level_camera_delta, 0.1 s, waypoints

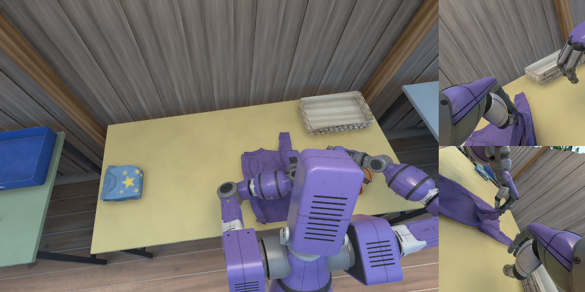R 475 1039 496, -9 93 35, -85 -26 46, 25, tips 15 27 124, 21 67 125, 4 67 125, -13 68 121. L 299 1041 493, 15 94 31, 8 30 -95, 0, tips 12 -35 125, 20 -49 125, 4 -49 126, -12 -47 121. Base. Camera 1943, -5 87 49, 100 6 0

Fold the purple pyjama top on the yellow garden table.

R499500500500500500500t500500500i500500500m500500501 L523528483496490495500t504480494i500512495m500508496r500500500 B500500500
